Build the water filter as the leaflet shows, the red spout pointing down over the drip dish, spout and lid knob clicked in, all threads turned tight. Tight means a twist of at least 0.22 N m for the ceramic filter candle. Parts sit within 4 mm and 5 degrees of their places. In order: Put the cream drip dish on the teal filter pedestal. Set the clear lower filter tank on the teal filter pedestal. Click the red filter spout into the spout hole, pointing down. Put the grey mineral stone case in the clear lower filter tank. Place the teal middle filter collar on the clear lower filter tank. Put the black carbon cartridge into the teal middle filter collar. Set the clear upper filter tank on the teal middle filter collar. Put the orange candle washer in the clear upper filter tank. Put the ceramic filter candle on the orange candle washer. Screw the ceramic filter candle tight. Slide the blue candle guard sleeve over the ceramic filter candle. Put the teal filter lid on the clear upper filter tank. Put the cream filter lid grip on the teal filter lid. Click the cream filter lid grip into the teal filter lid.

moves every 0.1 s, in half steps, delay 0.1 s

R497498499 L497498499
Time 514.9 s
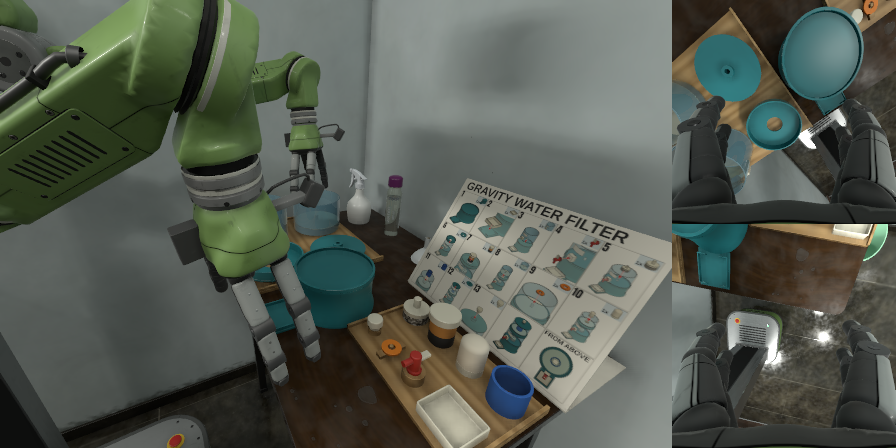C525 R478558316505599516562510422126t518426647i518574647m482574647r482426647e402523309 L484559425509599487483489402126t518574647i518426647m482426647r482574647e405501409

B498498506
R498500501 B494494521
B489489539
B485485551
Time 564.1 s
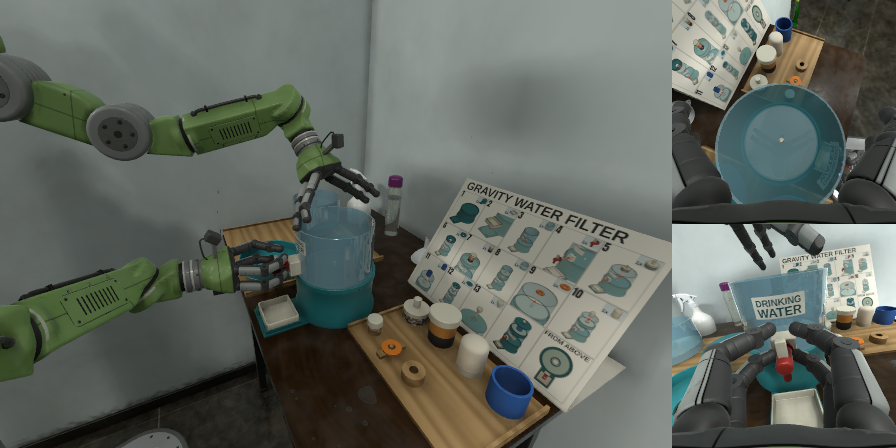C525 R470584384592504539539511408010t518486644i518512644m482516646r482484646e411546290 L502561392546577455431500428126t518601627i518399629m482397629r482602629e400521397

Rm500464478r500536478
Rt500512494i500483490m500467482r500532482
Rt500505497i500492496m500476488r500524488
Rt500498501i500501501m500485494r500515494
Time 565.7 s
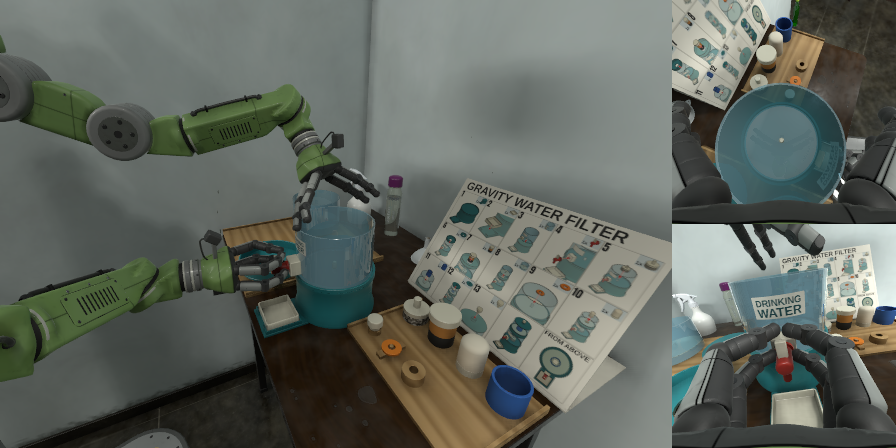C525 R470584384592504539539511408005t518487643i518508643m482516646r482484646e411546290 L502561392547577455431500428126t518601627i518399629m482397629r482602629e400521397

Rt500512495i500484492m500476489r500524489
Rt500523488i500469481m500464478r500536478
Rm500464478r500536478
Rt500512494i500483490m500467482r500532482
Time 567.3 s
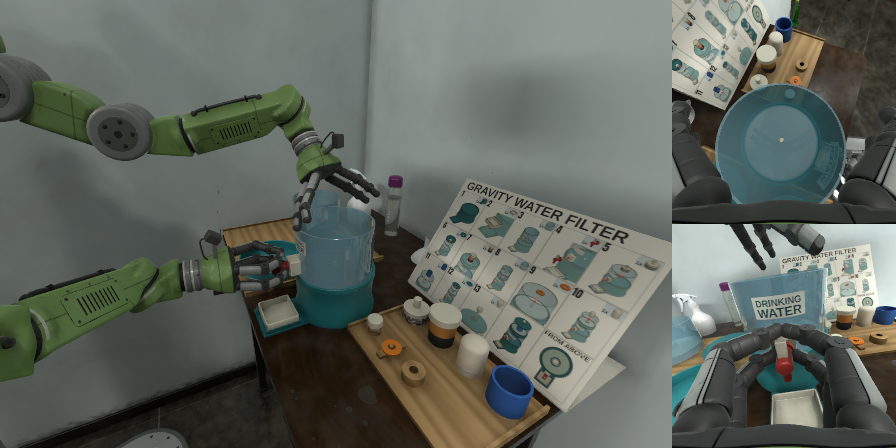C525 R470584384592504539539511408000t518492642i518503640m482515646r482485646e411546290 L502561392546577455431500428126t518601627i518399629m482397629r482602629e400521397

Rt500490503i500513505m500498499r500502499
Rt500496501i500506502m500493497r500507497
Rt500511496i500486493m500477490r500523490
Rt500523489i500470482m500465480r500535480
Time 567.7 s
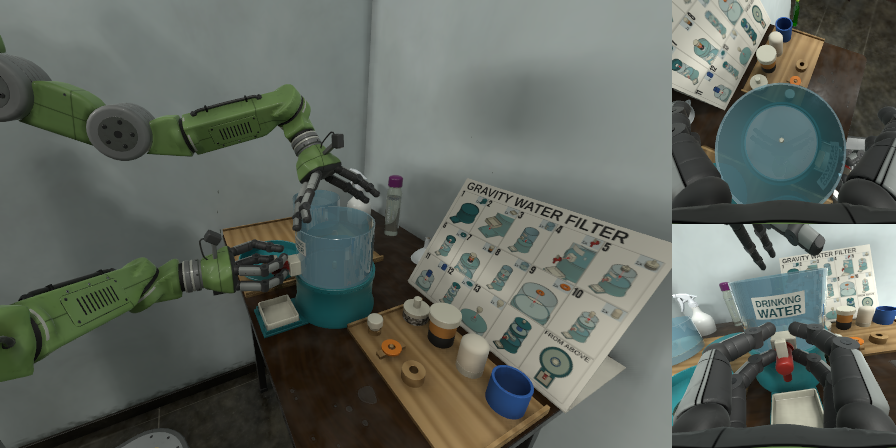C525 R470584384592504539539511408011t518485644i518512644m482516646r482484646e411546290 L502561392546577455431500428126t518601627i518399629m482397629r482602629e400521397

Rt500520489i500473483m500464478r500536478
Rt500513493i500483489m500467481r500533481
Rt500506497i500491496m500475488r500525488
Rt500499501i500500501m500484494r500516494
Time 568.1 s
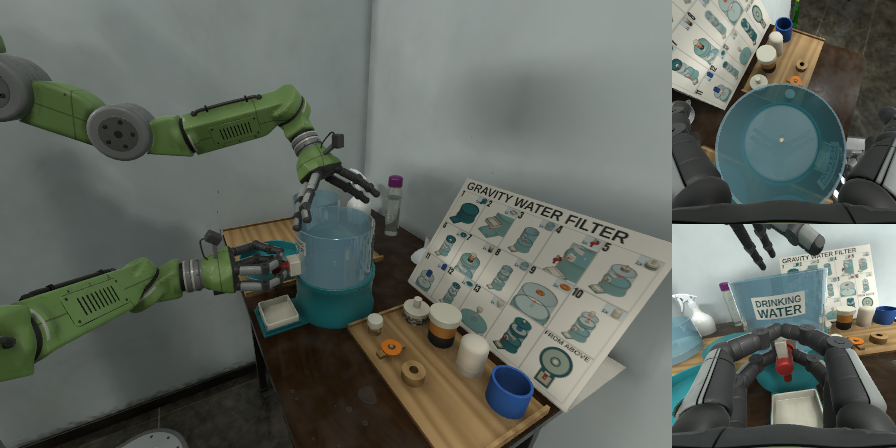C525 R470584384592504539539511408000t518493641i518503640m482515645r482485645e411546290 L502561392546577455431500428126t518601627i518399629m482397629r482602629e400521397

Rt500492502i500510504m500494498r500506498
Rt500490503i500513505m500498499r500502499
Rt500496501i500506502m500493497r500507497
Rt500511496i500486493m500477490r500523490
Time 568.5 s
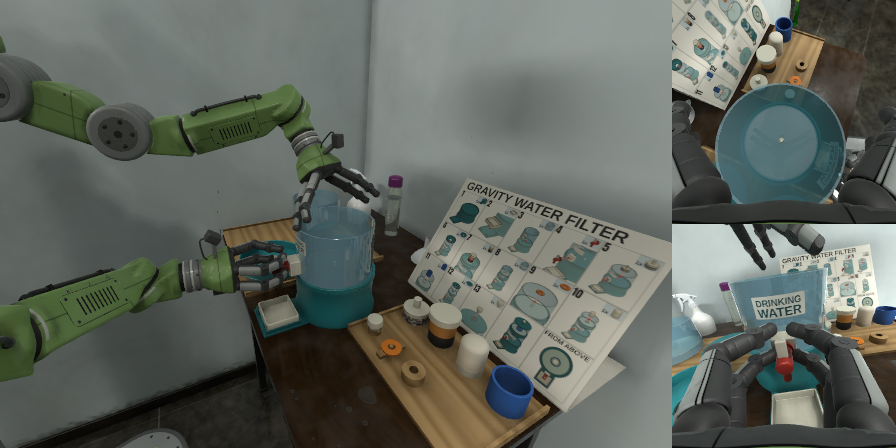C525 R470584384592504539539511408012t518484644i518512644m482516646r482484646e411546290 L502561392547577455431500428126t518601627i518399629m482397629r482602629e400521397

Rt500523489i500470482m500465480r500535480
Rt500520490i500473484m500464479r500536479
Rt500513492i500482489m500466480r500534480
Rt500507496i500491495m500474487r500526487
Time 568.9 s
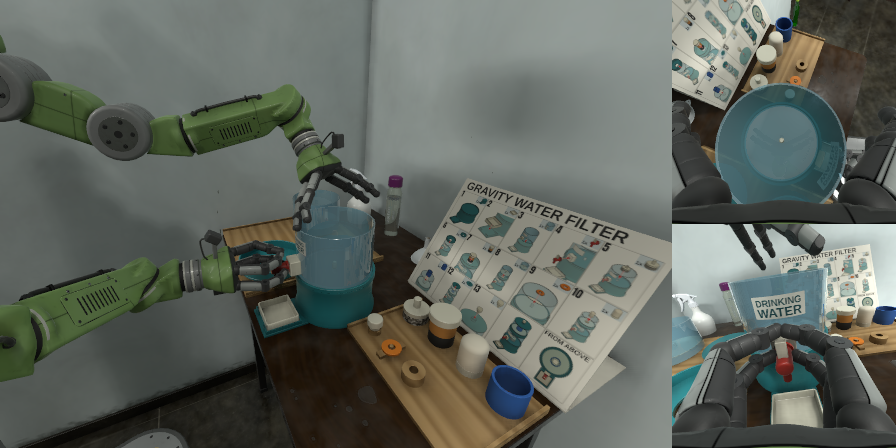C525 R470584384592504539539511408000t518493642i518502639m482515645r482485645e411546290 L502561392546577455431500428126t518601627i518399629m482397629r482602629e400521397

Rt500499500i500500501m500483493r500517493
Rt500493503i500509505m500493498r500507498e500488506 L491496504e494490502
R499498498500498500500t500490504i500513506m500498500r500502500 L470490521
Rt500494503i500509504m500496499r500504499 L448484541
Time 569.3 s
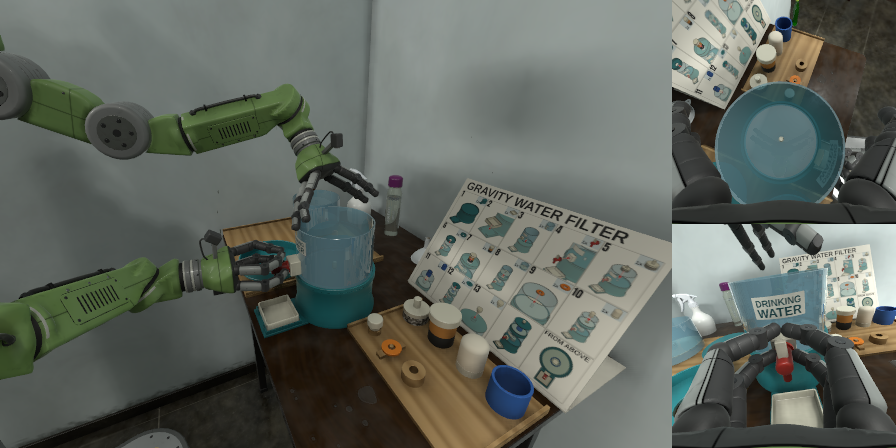C525 R470583384592504540539511409003t518488643i518507643m482516646r482485646e411546291 L501560392546577455431500428126t518601627i518399629m482397629r482602629e399521397

R500500496500496500500t500509496i500489494m500480491r500520491 L428488560
R502498495500494500500t500522489i500472483m500467481r500533481 L421494570500498500500
R500498496500494500500t500522488i500471481m500464478r500537478 L418510573500496500500
R498498496t500514492i500480487m500466480r500535480 L422524573501492502500t500496504i500505503m500505503r500495503
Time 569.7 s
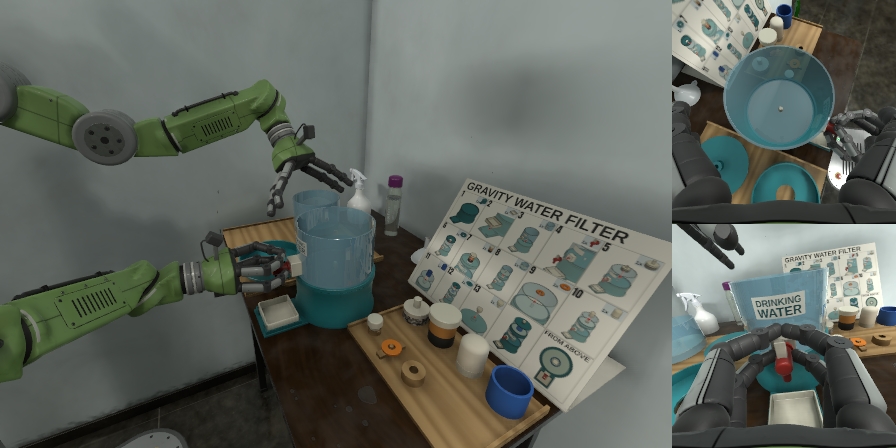C525 R471584383590505543542511410000t518493641i518503640m482514645r482485645e410544289 L486559405548576456432500427126t518601627i518399629m482397629r482602629e389524400

Rt500503497i500494496m500479489r500522489 L429538575501488502500t500490509i500511507m500511507r500489507
Rt500485504i500516505m500501499r500500499 L434550575501486502500t500488510i500513508m500512507r500487508
Rt500476505i500529507m500514501r500487501 L439558573501482502500t500488509i500512508m500511507r500488508
Rm500515501r500485501 L445564571501478502500t500487509i500510507m500510506r500489507
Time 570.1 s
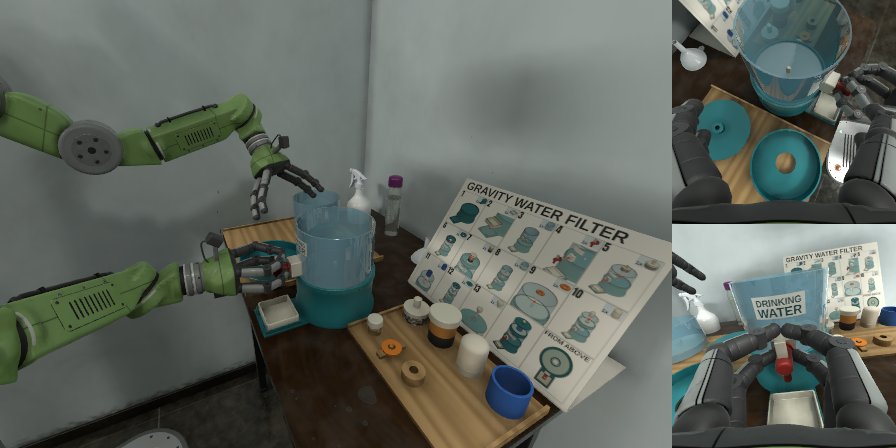C525 R471583383590505543543511410008t518485643i518509642m482516645r482484645e410544288 L471568422551577461439500421126t518590636i518410637m482408636r482591636e378530402

Ri500516503m500514502r500486501 L451568570501474502500t500488508i500512508m500512508r500488508
Rt500498501m500505501r500494501 L458572565502472504500t500490506i500512507m500513508r500488507
Ri500501500r500499500 L466570559503472503500t500491503i500513504m500512506r500489505
Rt500501500m500499500 L471562551503476501500t500492501i500513502m500512503r500488503
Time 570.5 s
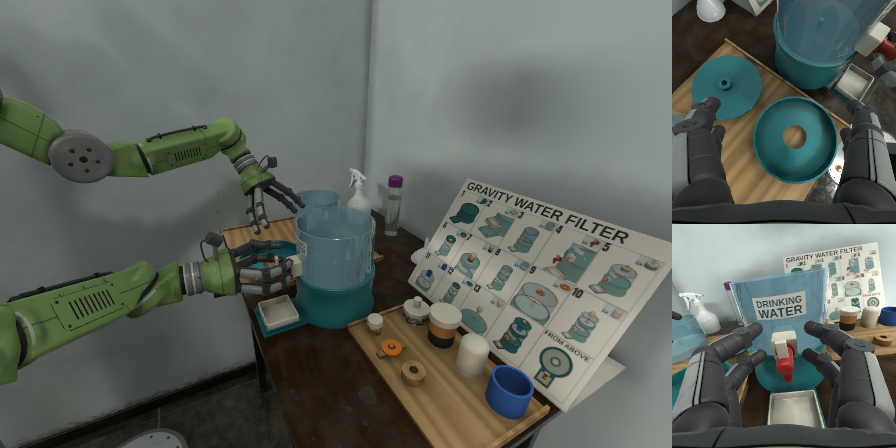C525 R471583383590505544543511410046t518469647i518531647m482530647r482470647e410544288 L461583437556578471455499410126t518576646i518424645m482422644r482577645e370534402

Ri500499500 L477548540503480501500i500511500m500511501r500490501
R494498496 L485532526503486501500t500497500i500512500m500512500r500488500
R478498488 L491516515503492501500t500497500i500512500m500512500r500488500
R463498479t500501500i500499500 L495506504t500494500i500513500m500512500r500488500
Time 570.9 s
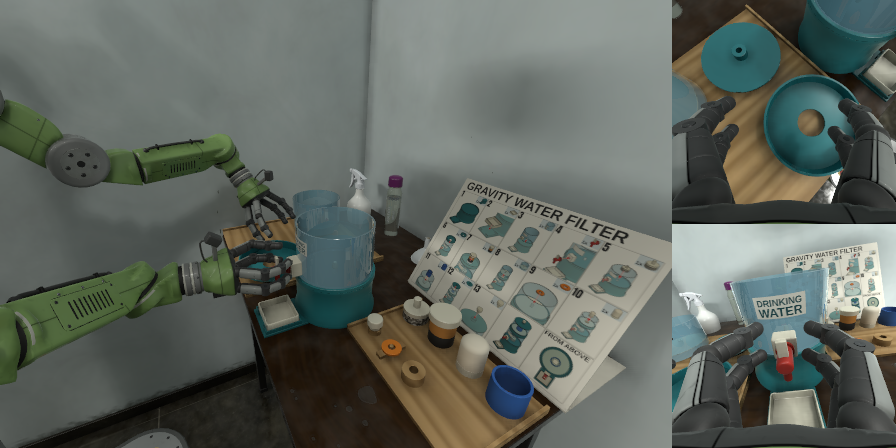C525 R470583383590505543543511410044t518470647i518530647m482530647r482471646e410544288 L457593445558579479467500406112t518568647i518440646m482438646r482562647e367537402

R458498467500504504500 Lt500490500i500511500m500513500r500488500
R468500459501510513500 Lt500489500i500505500m500506500r500495500
R492504456500516522500 Lt500490500i500504500m500505500r500495500
R514506455501520528500 Lt500491500i500502500m500503500r500496500
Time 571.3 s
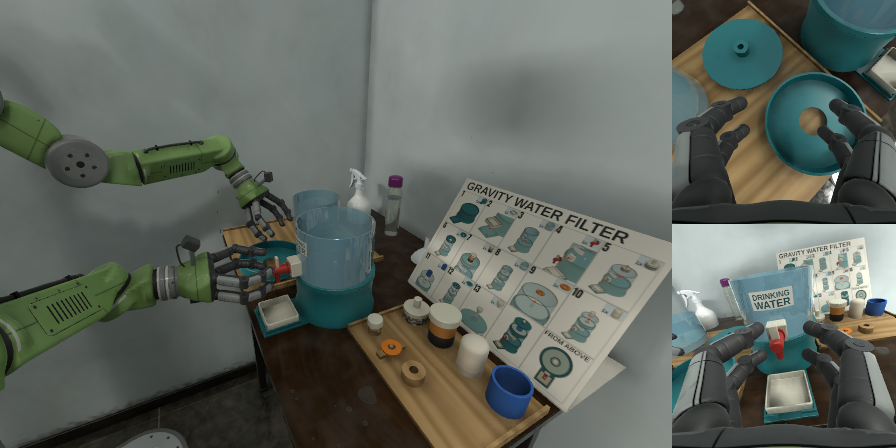C525 R463584375591511539538514408043t518471647i518529647m482529647r482471646e414543283 L457593445558579480468500405089t518556647i518451646m482450646r482551647e367537402

R524506453500522530500 Lt500498500i500503500r500497500
R528506454500524530500 Lt500493500i500515499m500516499r500484499
R532506457500522530500 Lt500499500i500500501m500501500r500499500
R540506462500520532500 Lt500497500i500497500
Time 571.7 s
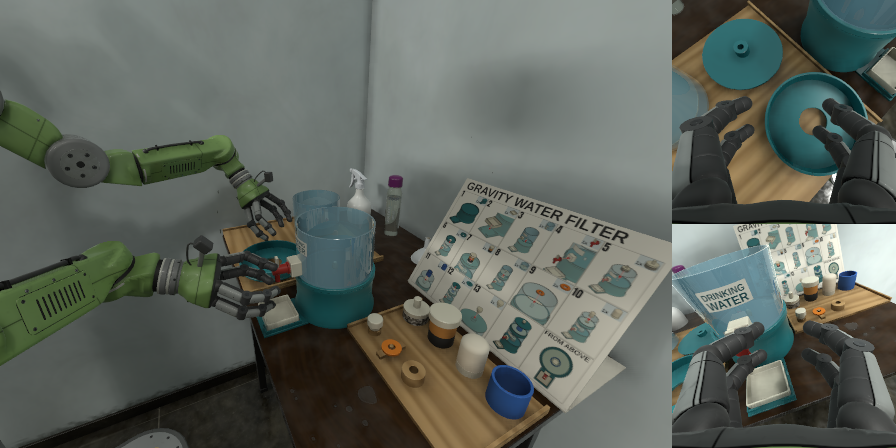C525 R469586365592532524519520404043t518471647i518529647m482529647r482471646e412540278 L457593445558579480468500405073t518549647i518460646m482459646r482541646e367537402

R550508464500518532500 Lt500499500
R559508471502514532500t500504500i500496500m500496500r500504500
R570508475503512533500t500505500i500495500m500495500r500505500 L500500500
R581508482503510533500t500505500i500495500m500495500 Li500499500
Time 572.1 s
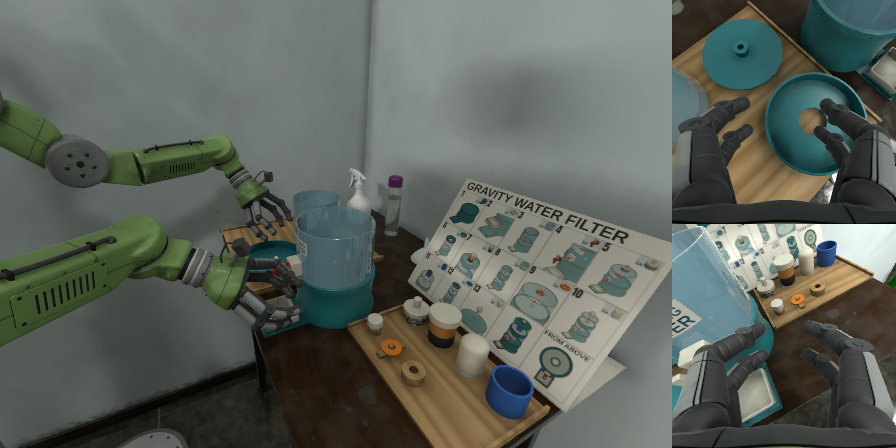C525 R480589358583553514502522403039t518473647i518527647m482528647r482472646e402539278 L457593445558579480468500405078t518547647i518454646m482453646r482546647e367537402

R592508488506508534500t500502500
R602510490507506534500t500509497i500486496m500486496r500513496
R608508494507504534500t500501500i500499500m500499500r500502500
R610508500506502536500
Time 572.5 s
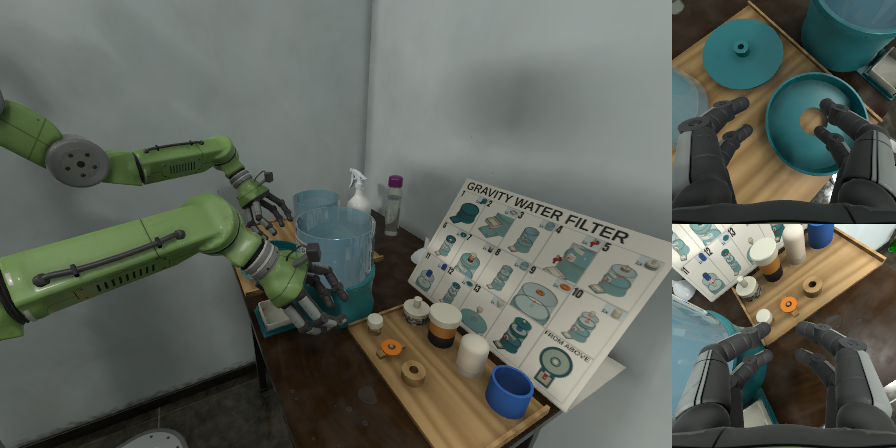C525 R501592356568572512490525404022t518480645i518518645m482518645r482481645e399541295 L457593445558579480468500405078t518547647i518453646m482453646r482546647e367537403

R603508509505504537500
R593506520501504534500
R580504536497506534500
R569502551492506534500
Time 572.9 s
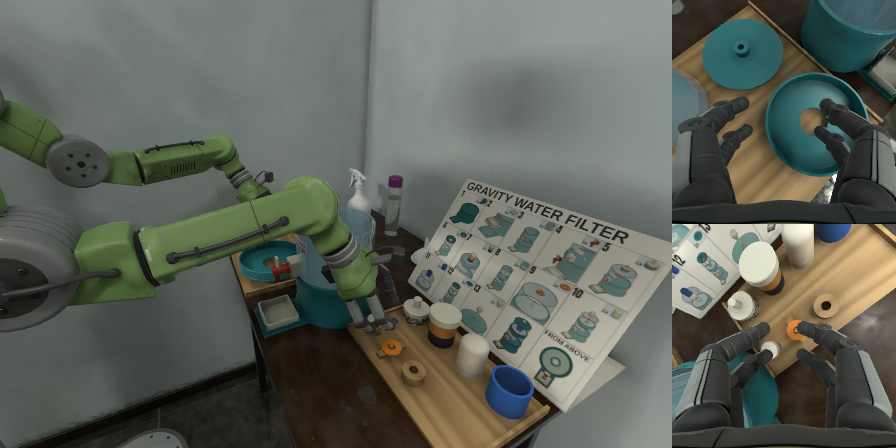C525 R523594359547587512481524405029t518477646i518523646m482523647r482478646e422541312 L457593445558579480468500405078t518547647i518453646m482453646r482546647e367537402

R556498568488508533500 L497498499
R546496574487508531500
R538494571488506529500
R528496562488506524500
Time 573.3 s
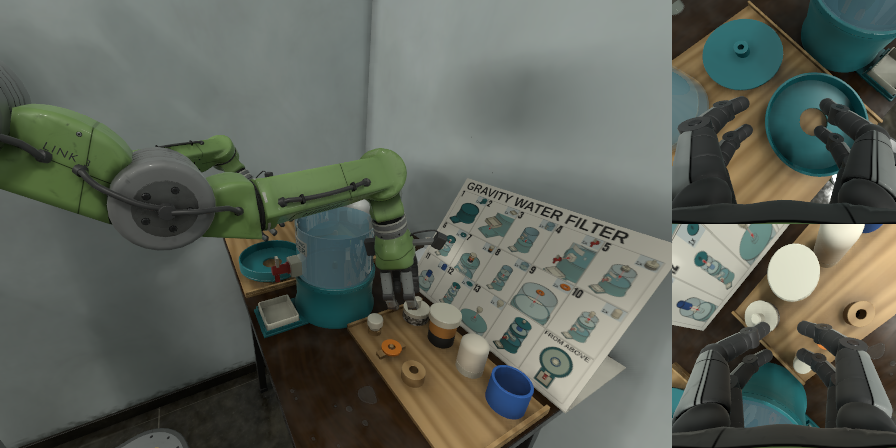C525 R534595373525597502471509405030t518477646i518523647m482523647r482478646e450529330 L457593445558579480468500405078t518547647i518453646m482453646r482546647e367537402

R520494544492504516500
R511492528495502509500
R503494512
R499496503501500502500
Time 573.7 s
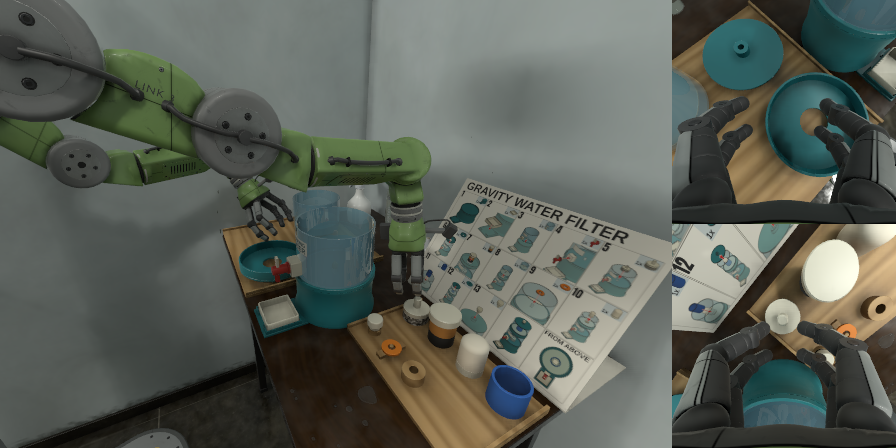C525 R538595382514599495468500405030t518477646i518523647m482523647r482478646e466514343 L457593445558579480468500405078t518547647i518453646m482453646r482546647e367537402

R497498499
hold
hold
hold
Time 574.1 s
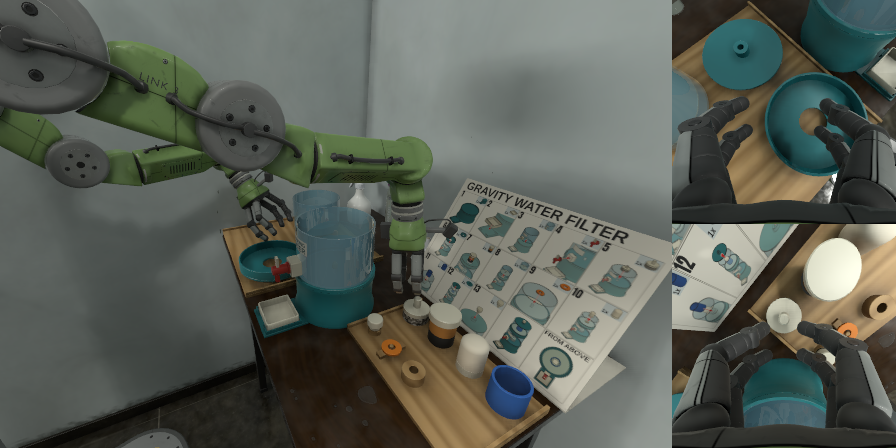C525 R538595382513599496468500405030t518477646i518523647m482523647r482478646e467512344 L457593445558579480468500405078t518547647i518453646m482453646r482546647e367537402

hold
R497496497
R497494497
hold
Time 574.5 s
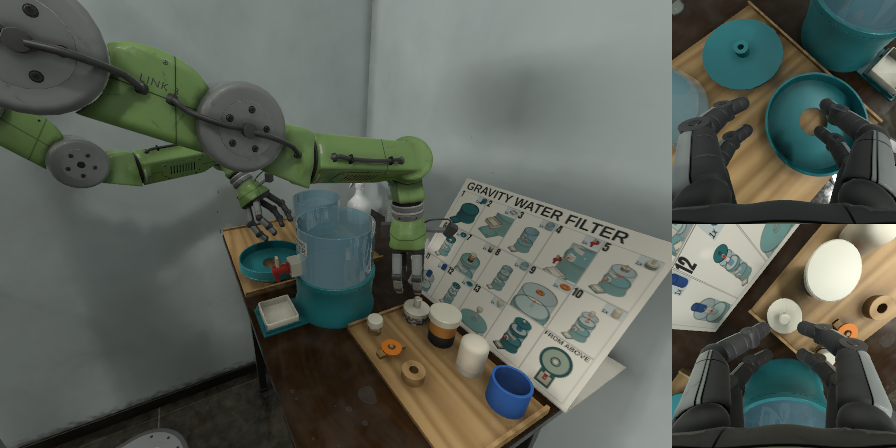C525 R538595382513599496468500405030t518477646i518523647m482523647r482478646e467512344 L457593445558579480468500405078t518547647i518453646m482453646r482546647e367537402

hold
R497498497
L496498500
R494498500 L492498501 B501498500
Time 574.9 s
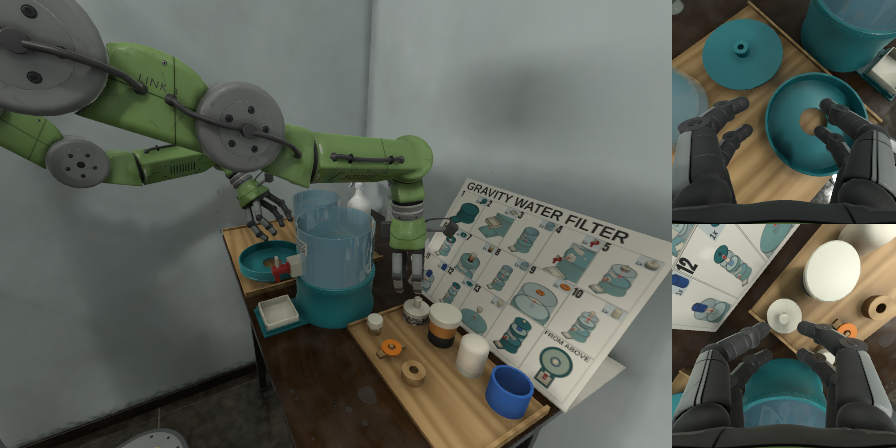C525 R538594382513599496468500405030t518477646i518523647m482523647r482478646e467512343 L457593445558579480468500405078t518547647i518453646m482453646r482546647e367537402

R488498503 L489498505 B501496499
R485498506 L487500505500498500500 B502495499
R483500507 L485500506 B503493499
R481496512 L480498508 B504492499
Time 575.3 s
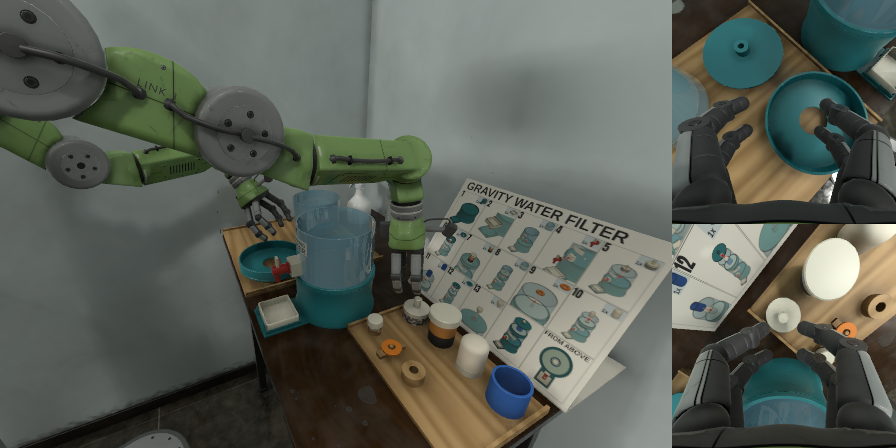C525 R537594382513599496468500405030t518477646i518523647m482523647r482478646e467513343 L456593445558579480468500405078t518547647i518453646m482453646r482546647e367537401

R477500512500498500500 L479498511 B504490498
R476498514 L474498511 B504489498
R474498515 L470498512 B505488498
R470498517 L469498513500498500500 B506487497
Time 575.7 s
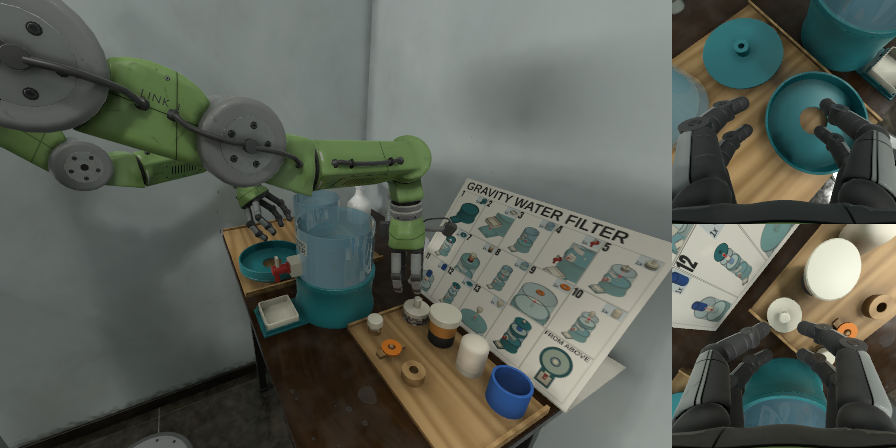C525 R537594383513599496469500405030t518477646i518523647m482523647r482478646e468516341 L456593445558579480468500405078t518547647i518453646m482453646r482546647e369537399

R468498517 L468498516 B506486497
R468500517500498500500 L468500516 B506486497
R469498519 L466500516500498500500 B506486498
R465498519 L464500517 B506485497
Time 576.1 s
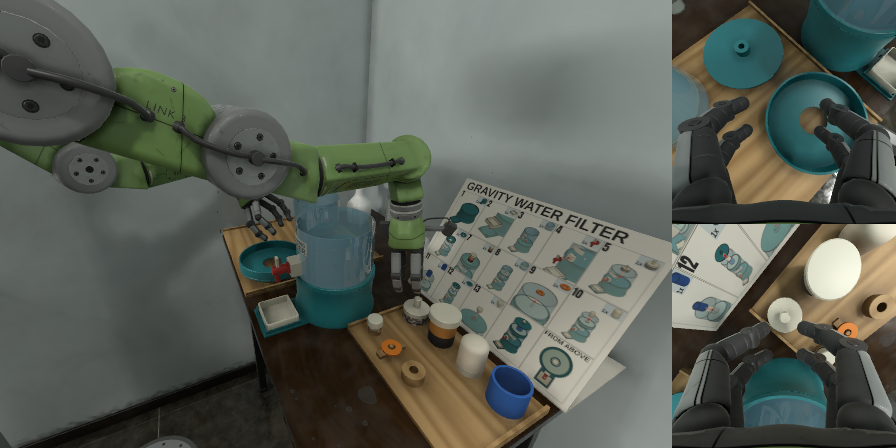C525 R537595382513599496469500405030t518477646i518523647m482523647r482478646e469518338 L456593446559579480468500405078t518547647i518453646m482453646r482546647e373538396

R465498521 L464498517 B506485497
R467498520500498500500 L463498515e491506504 B506485497
R467498520 L466498516500498500500e493506503 B506485498
R471498519 L468498516e493502503 B506486498
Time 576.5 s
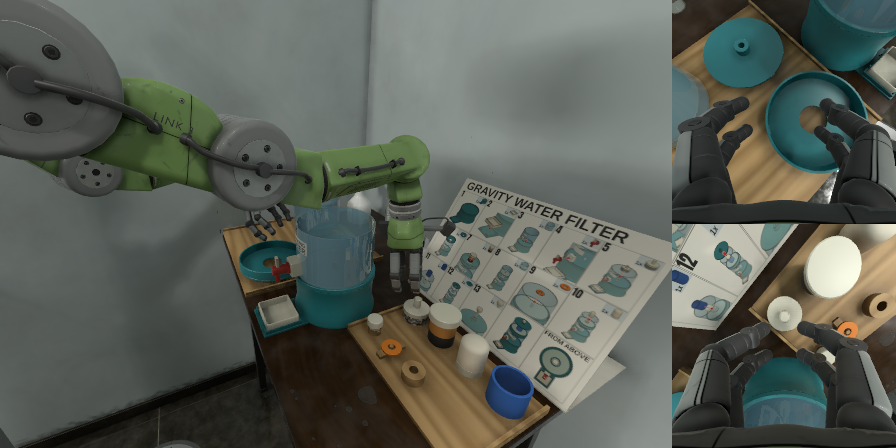C525 R537594383514599495469500405030t518477646i518523647m482523647r482478646e471521335 L456593446559579480468500405078t518547647i518453646m482453646r482546647e377538393

R470500517 L469498513e493498505 B506487497
R472498516 L469500513e495500504 B506487497
R474496515500498500500 L473500513e495500504 B505488498
R477498512 L477498512500498500500e495500504 B504490499
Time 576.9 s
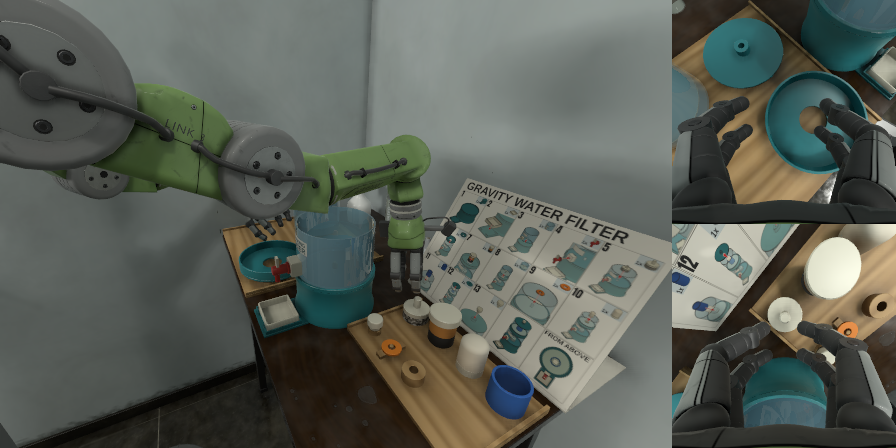C525 R537594383514599495468500405030t518477646i518523647m482523647r482478646e473522332 L456593446559578480468500405078t518547647i518453646m482453646r482546647e382539390

R479500511 L478498509e497500503 B504491498
R480498510 L479500507 B503492498
R485498506 L483500507 B502494499
R489498505 L489498505 B502496499
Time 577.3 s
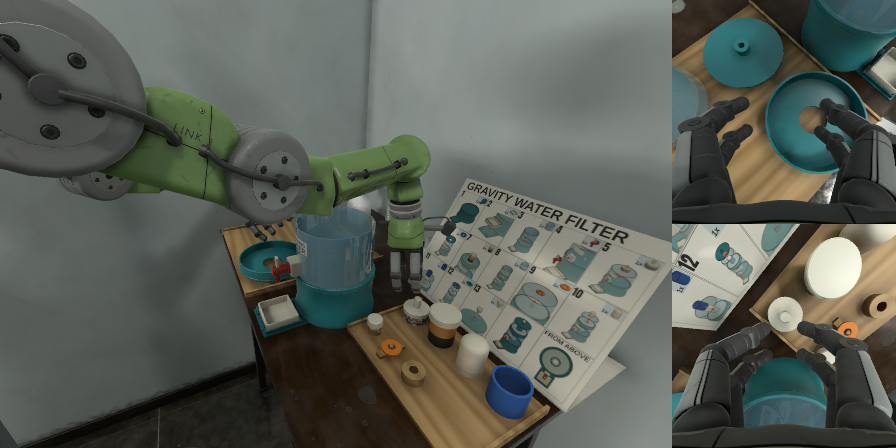C525 R537594383513599495468500405030t518477646i518523647m482523647r482478646e475523330 L456593446559578480468500405078t518547647i518453646m482453646r482546647e385539389

R491498504 L493496503 B502497499
hold
hold
hold
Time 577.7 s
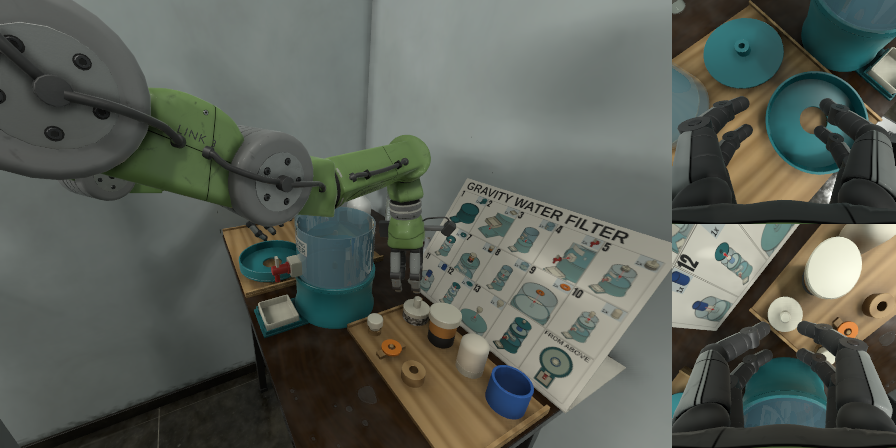C525 R537594383513599495468500405030t518477646i518523647m482523647r482478646e476523330 L456593446559578480468500405078t518547647i518453646m482453646r482546647e386539388

R502518495 L507514495
R506538493 L516534491
R504548494 L520550492
R505544496502502499500 L518558492503502501500
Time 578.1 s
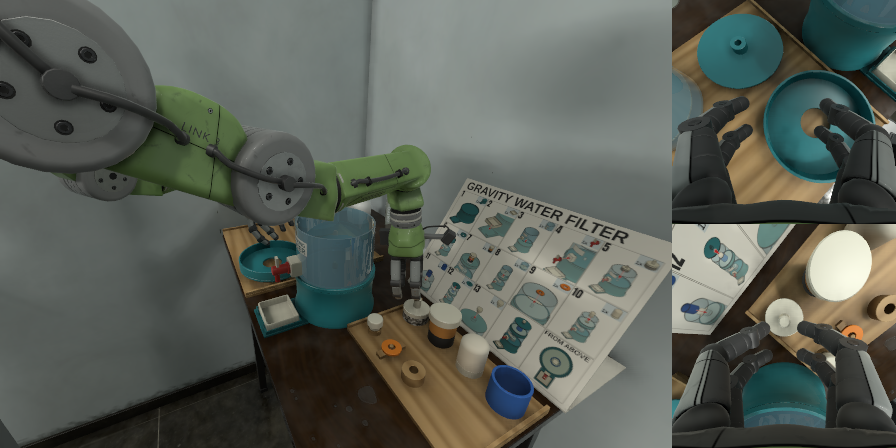C525 R538600382513599495468500405030t518477646i518523647m482523647r482478646e477523330 L458598445559578480468499405078t518547647i518453646m482453646r482546647e387539389

R501530497 L514556492
R499512498t500502500i500497500m500497500r500502500 L510544494
R497502497t500508500i500492500m500491500r500508500 L505526496
R498500496t500502499i500496499m500496499r500503499 L500510496
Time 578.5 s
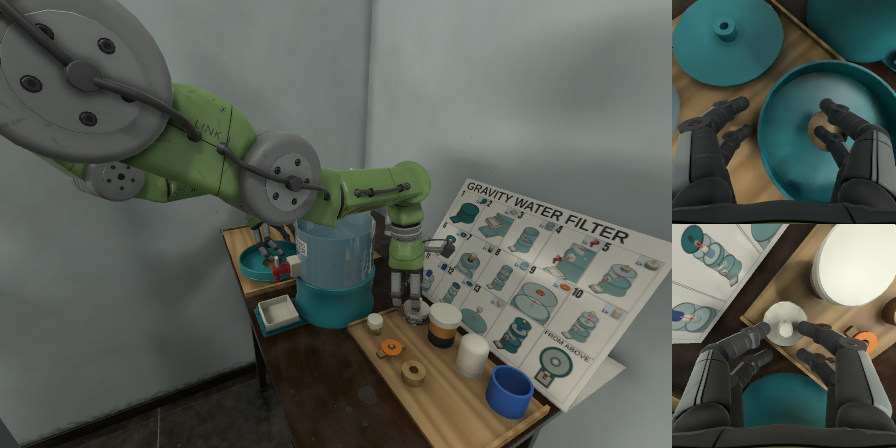C525 R538606382513599495467500405027t518479646i518522647m482522647r482478646e478523331 L462609444558579480467500406078t518547647i518453646m482453646r482546647e389540391

Rt500510497i500485495m500485495r500515495 L501502497
Rt500503500i500497500m500496500r500503500
Ri500503501m500498501
Rt500498501i500502501m500503502r500497502 Lt500497500i500503500m500503500r500497500
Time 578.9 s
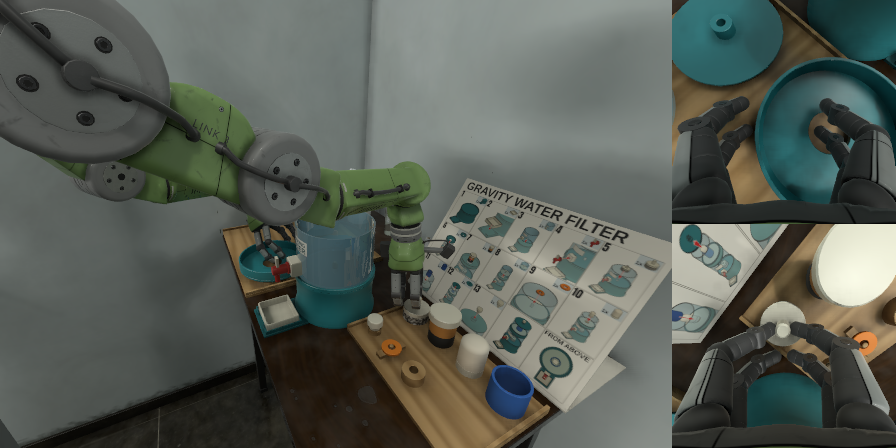C525 R538606382514599496467500405014t518485646i518514646m482512645r482488645e478523331 L462610444558579480467500406078t518547647i518453646m482453646r482546647e389540391

Rt500508497i500487495m500489495r500511496 Lt500492500i500509500m500509500r500492500
Rt500518492i500472487m500474487r500525488 Lt500488500i500512500m500512500r500488500
Rt500523488i500467482m500469482r500530482 Lt500488500i500512500m500512500r500488500
R499498498m500476485r500524485 L499500498t500498500i500504500m500504500r500496500
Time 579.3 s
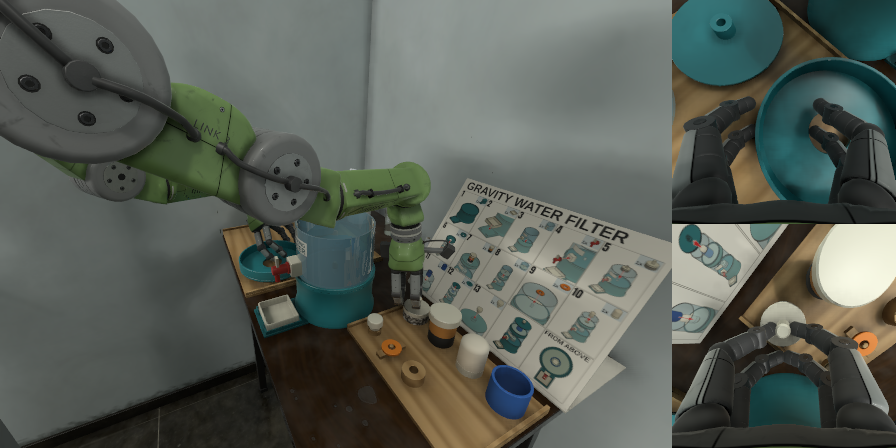C525 R538606382513599496467500405010t518486646i518512645m482504642r482494643e478523331 L462610444558579480467500405059t518538647i518462646m482462646r482538647e389540391

Rt500523488m500476486r500525486 Lt500493499i500513498m500514498r500486498
Lt500484496i500524493m500527493r500472493
Lt500477493i500533489m500537488r500462488
Li500529489
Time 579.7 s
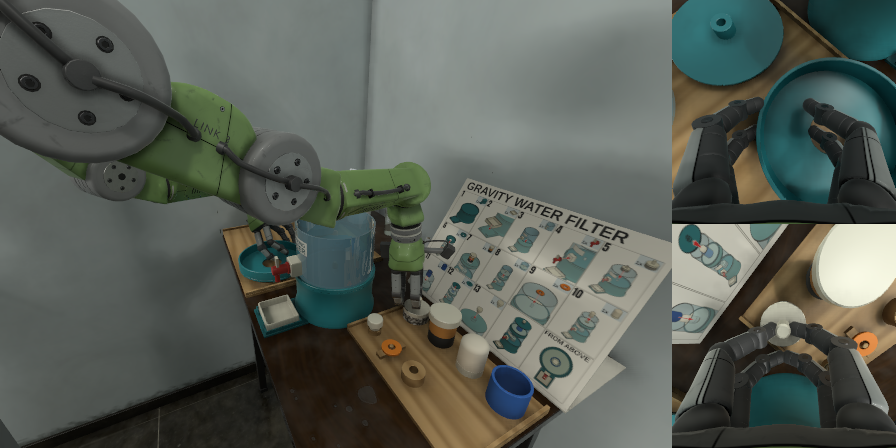C525 R538606382513599496467500405009t518487645i518512645m482504643r482494643e478523331 L462610444558579480467500405036t518524644i518472645m482467646r482538647e389540391

Lt500511504i500496502m500501501r500491500
Li500492502r500487500
Li500492502r500484499
Li500495501r500483499
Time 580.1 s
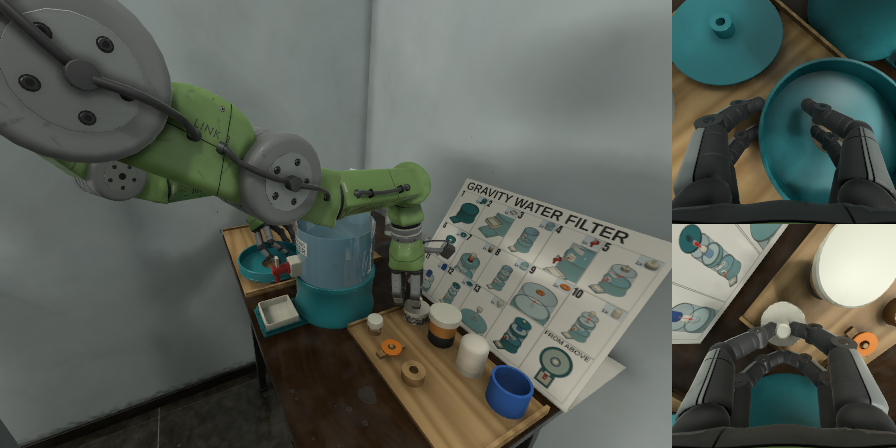C525 R538606382513599496467500405010t518487645i518512645m482504643r482494643e478523331 L462610444558579480467500406042t518528646i518470647m482466647r482539647e389540391

Li500499500m500505500r500483498
Li500502500m500507500r500483498
Lm500509499
Li500503499m500511499r500483497
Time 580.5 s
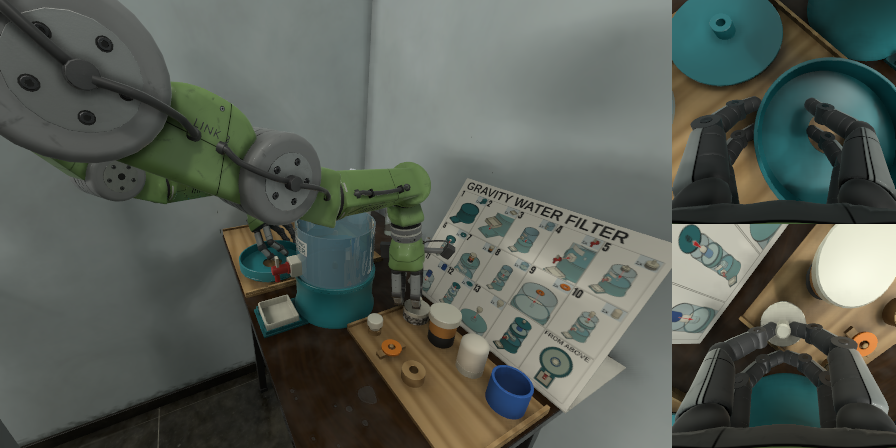C525 R538606382513599496467500405009t518487645i518512645m482504643r482494643e478523331 L462610444558579480467500405047t518530647i518467647m482463648r482535647e389540391

R497494499 Li500504499m500512499r500482497
R497488499 Lm500514498r500481496
R497472499 L499500498i500505499m500515498
R496452500 L499496498m500516497r500480496
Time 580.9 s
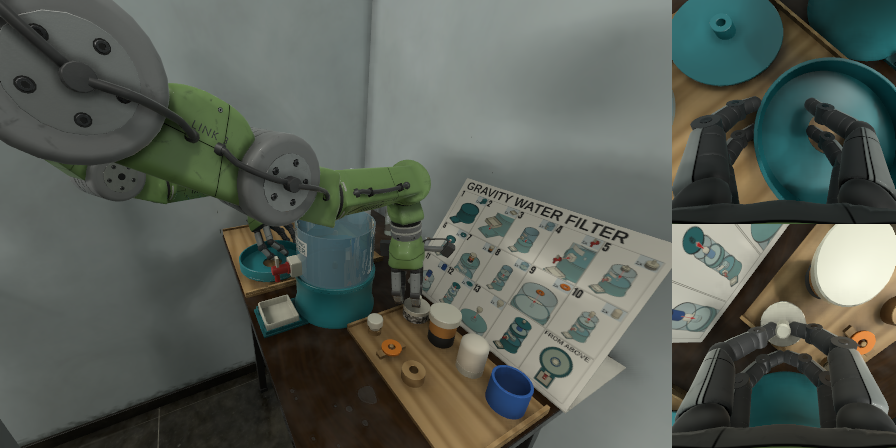C525 R538604382513599496467500405010t518487645i518512645m482504643r482494643e478523331 L462610444558579480467500405047t518530647i518467647m482463647r482535647e389540391

R489426500 L499482498m500517497r500479496
R481408501499500498500 L502462499i500506499m500518497r500478495
R477394501498500496500 L513438505m500519496
R473390503 L525424509i500506499m500520496r500477494
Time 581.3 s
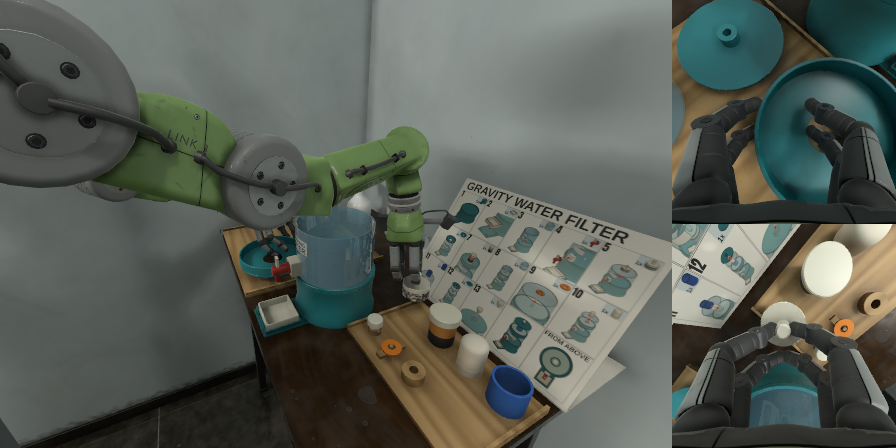C525 R536588383515599496468501405009t518487645i518512645m482504643r482494643e474524329 L463605444558579480467500405046t518530647i518468647m482463647r482535647e389540390

R467390505499500498500 L528418510m500521496r500476494
R463396509498500496500 L525416509i500506499m500522495r500475493
R454400515 L533410512m500523495r500474493
R445404519497502497500 L543402515m500524495r500473493
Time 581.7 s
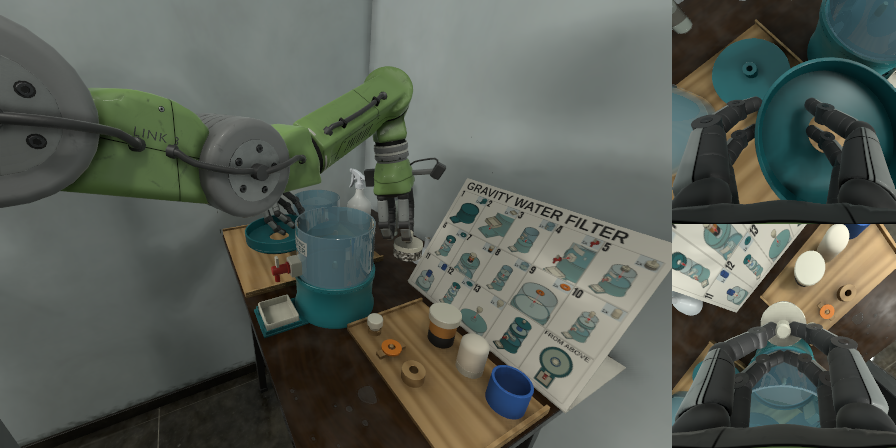C525 R529565384518598496468502405009t518487645i518512645m482504643r482494643e470520328 L469588447558579481468501405046t518530647i518468647m482464647r482535647e391537392

R438418522 L547398515i500507499m500525494r500472492
R432438524497502499500 L547402513m500526494
R428470525 L541412511m500527493r500471491
R423500530498500505500 L534424510m500528493r500470491
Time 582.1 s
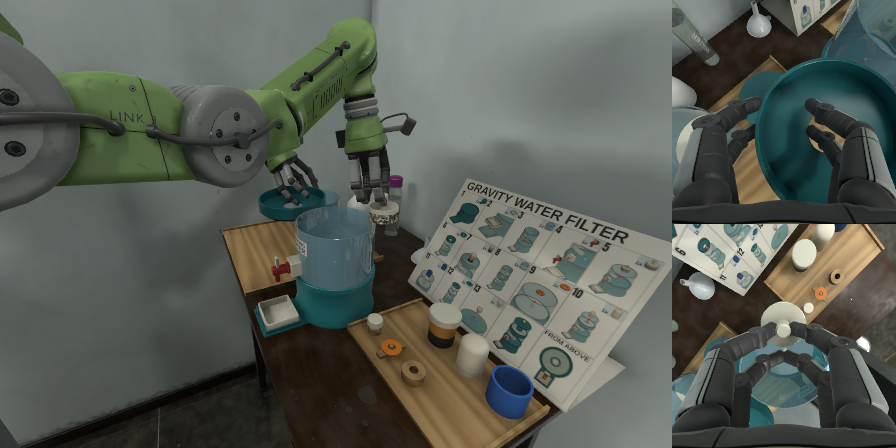C525 R515549389520598495466502406009t518487645i518512645m482504643r482494643e464513330 L479567450558579480467501405045t518530647i518469647m482464647r482535647e398530399

R422528532499498507500 L526440506m500528493r500469490
R426550531501498508500 L521454504m500529493r500468490
R438564523503498507500 L512472502i500507499m500530492r500467489
R453568517 L504486500m500531492r500466489
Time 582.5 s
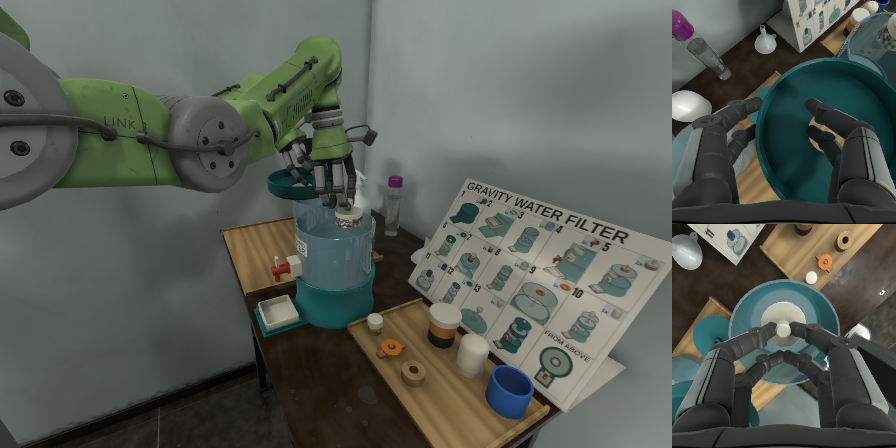C525 R499558396515599494467500405009t518487645i518512645m482504643r482494643e458516332 L484555452558579480467500405045t518530647i518469647m482465647r482536647e403524403

R473570509502500504500 L501494497m500531491r500466488
R488566503 Lm500532491r500465488
R497556497 Lm500533490r500464487
R498544496502500499500 Lr500463487
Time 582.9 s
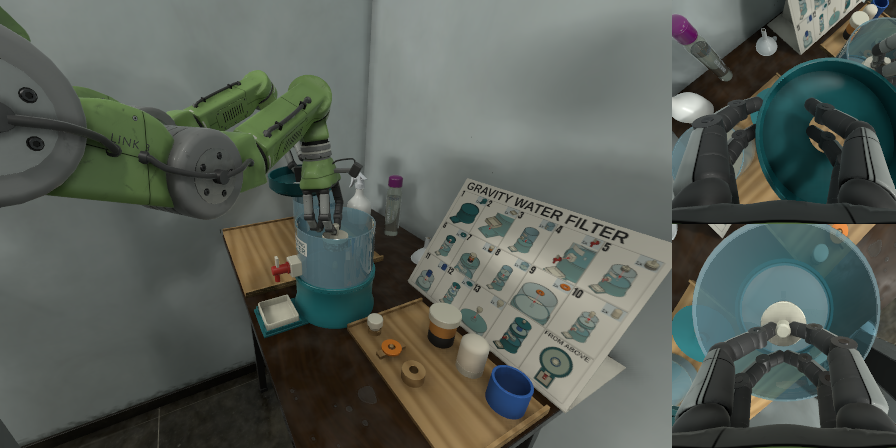C525 R494573399513599495468499405009t518487645i518512645m482504643r482494643e456523332 L485554452558579480467500405045t518530647i518469647m482465647r482536647e403523404

R500526496 Lm500534490
R499512498 Lm500535489r500462486
Lm500536489
Lr500461486
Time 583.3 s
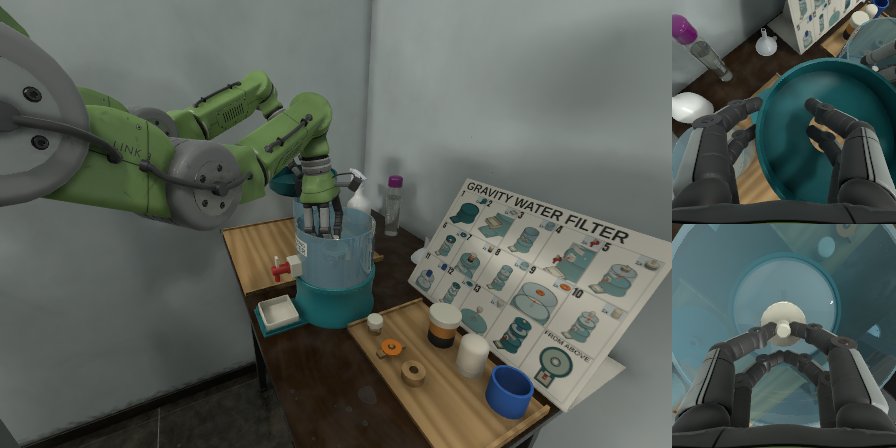C525 R494578399513599495468500405009t518487645i518512645m482504643r482494643e455526331 L485554452558579480467500405045t518530647i518469647m482465647r482536647e403523404

Lm500537488
Lm500538488r500460486
Li500507499m500538487r500459485
Lm500539487
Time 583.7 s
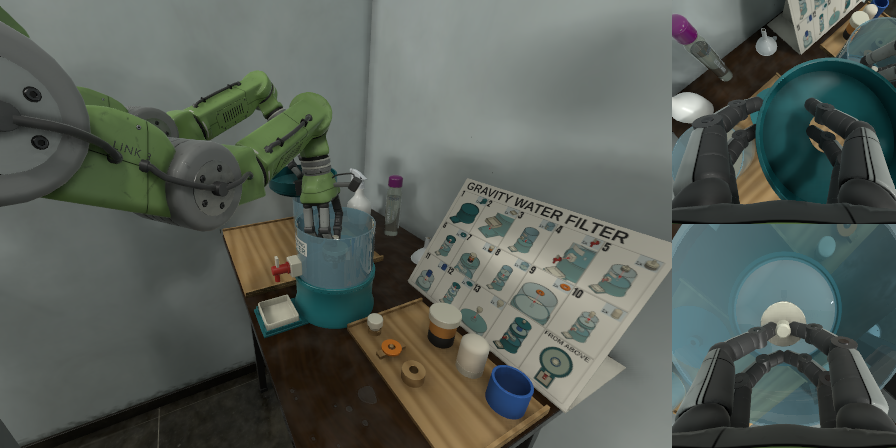C525 R494578399513599495468500405009t518487645i518512645m482504643r482494643e455526331 L485554452558579480467500405045t518530647i518469647m482465647r482536647e403523404

R500498496 L498496496r500458485
R502500495 L500496496m500540486
L500496496
Lm500541485
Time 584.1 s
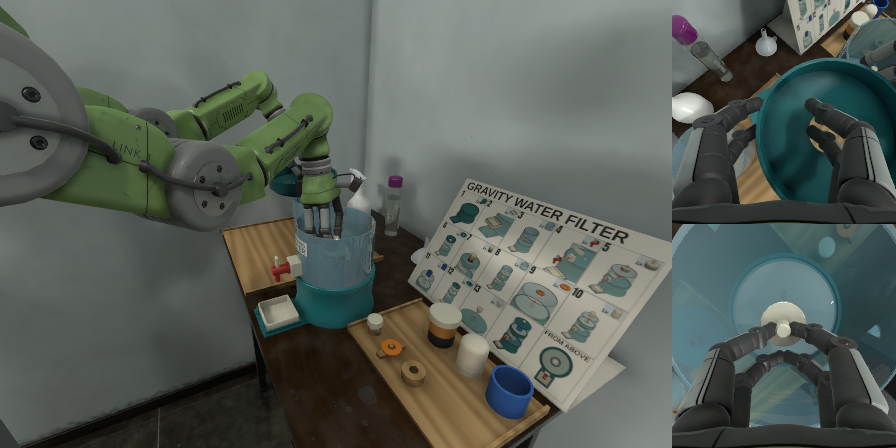C525 R494578398513599495468500405009t518487645i518512645m482504643r482494643e456526330 L485554452558579480467500405045t518530647i518469647m482465647r482536647e403523404

hold
hold
hold
R498498496
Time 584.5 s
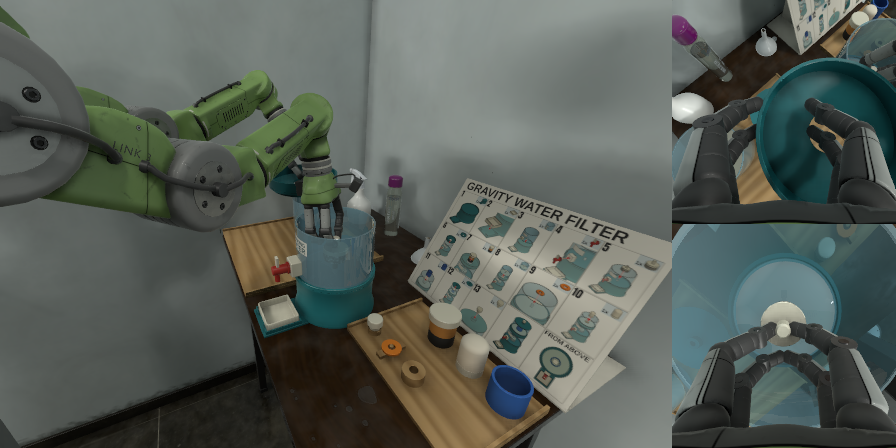C525 R494578398513599495468500405009t518487645i518512645m482504643r482494643e456526330 L485554452558579480467500405044t518530647i518470647m482466647r482536647e403523404

R497500497499500498500
R496504495
R498512496
R498520496
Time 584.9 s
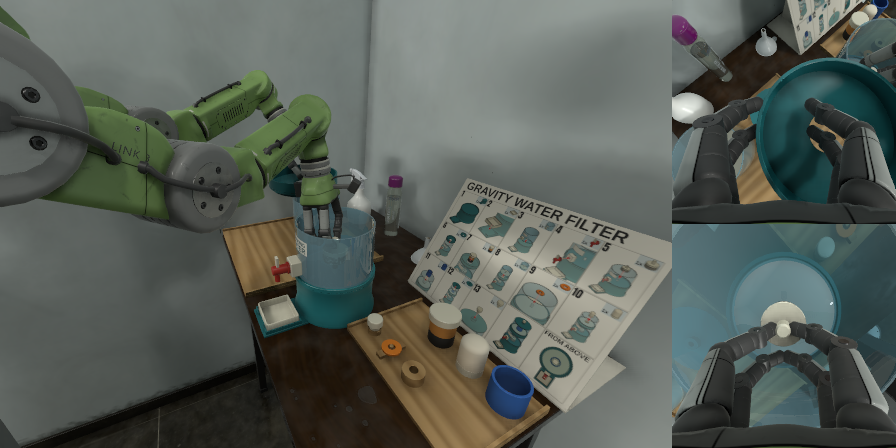C525 R494579398514599495468500405009t518487645i518512645m482504643r482494643e455526330 L485554452558579480467500405044t518530647i518470647m482466647r482536647e403523404

R498522496
R498520496
R499512498
Rt500517492i500477489m500482490r500518490
